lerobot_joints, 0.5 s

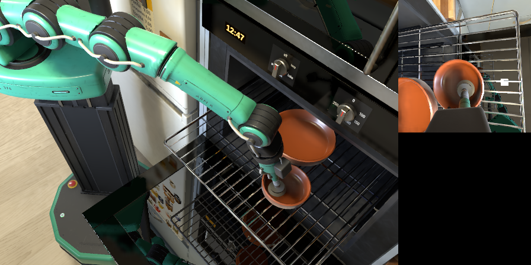R joints -68 77 0 36 9 52 16, 288 661 3, -1 30 -95, 73 -65 -22, 40. Torso joints 895. Camera 720 491 800, -60 -4 -80, -8 100 0
{"j1.pos": -68.1, "j2.pos": 76.9, "j3.pos": -0.1, "j4.pos": 35.8, "j5.pos": 9.3, "j6.pos": 51.6, "j7.pos": 16.3, "grip.pos": 100, "t1.pos": 894.6}

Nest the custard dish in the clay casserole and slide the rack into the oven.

{"j1.pos": -68.1, "j2.pos": 78.1, "j3.pos": -0.5, "j4.pos": 34.7, "j5.pos": 9.2, "j6.pos": 51.9, "j7.pos": 16.4, "grip.pos": 0, "t1.pos": 894.4}
